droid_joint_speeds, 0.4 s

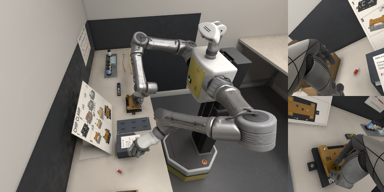R joints 106 24 -103 100 -100 89 -36, 520 -4 54, 0 0 -100, 68 -74 0, 4, tips 17 38 132, 17 69 134, 7 48 68, -11 46 61. L joints 113 95 -122 128 -144 58 -82, 565 420 142, 32 11 -94, -89 -32 -34, 34, tips 14 -16 125, 16 -86 127, 7 -47 80, -11 -43 71. Torso joints 727. Base. Camera 571 818 891, -9 -73 -67, -99 14 -2

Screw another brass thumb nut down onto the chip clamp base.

[-0.08, -0.11, 0.02, -0.35, 0.38, 0.25, 0.46, 1.00, -0.001, -0.004, 0.002, 0.000, 0.001, -0.002, 0.000, 0.000, 0.000, 0.000, 0.000, 0.000, 0.00, 0.00, 0.00, 0.01, 0.00, 0.01, 0.00, 0.67, 0.000, 0.000, 0.000, 0.000, 0.000, 0.000, 0.000, 0.000, 0.000, 0.000, 0.000, 0.000, 0.001, 0.000, 0.000, 0.000]
